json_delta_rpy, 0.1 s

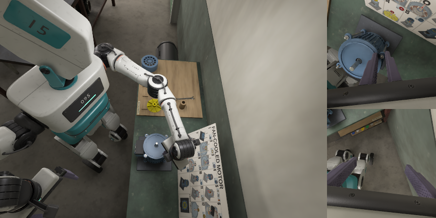R 309 -315 357, 0 0 -100, 0 -100 0, 128. L 543 35 179, -17 4 -98, 90 -40 -18, 19. Base. Camera 556 -174 1019, -17 44 -88, 85 51 9

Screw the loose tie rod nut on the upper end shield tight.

{"left": {"rotation": {"roll": 1.6, "pitch": -0.5, "yaw": 8.9}, "grip": 0.06}}
